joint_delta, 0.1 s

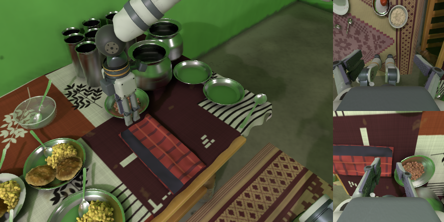R joints 135 75 35 62 -61 -55 -30, 354 -605 88, -1 3 -100, 9 -100 -3, 40. L joints 126 -3 66 99 88 66 -79, 337 -65 131, 0 0 -100, 0 -100 0, 120. Torso joints 249. Camera 553 -131 612, -40 -56 -72, -80 60 -2

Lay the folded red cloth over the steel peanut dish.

R332436542394657549395500
